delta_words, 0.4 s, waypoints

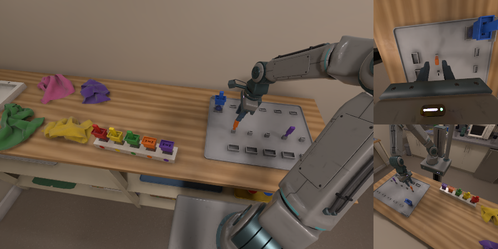R 226 575 495, -15 99 2, 17 0 99, 32. Base. Camera 1573, 0 79 61, 100 0 0

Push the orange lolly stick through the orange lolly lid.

R right 2 down 48 away 1 tipaway 0 B500500500
